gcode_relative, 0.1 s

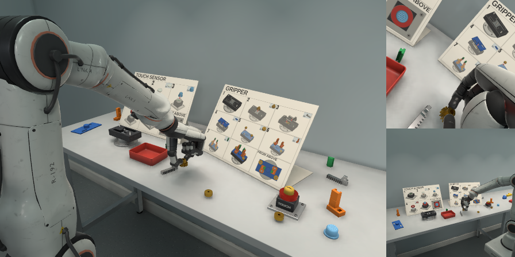R 610 67 42, 5 -1 -100, 98 -21 5, 3, tips 24 48 154, 26 82 156, 9 64 89, -14 61 79, -31 59 72. Base. Camera -119 -393 521, 80 47 -37, 50 -87 -1

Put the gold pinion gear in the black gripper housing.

G91 G1 X2.5 Y5.1 Z12.0 A0.0 B0.0 C0.0 S0.0
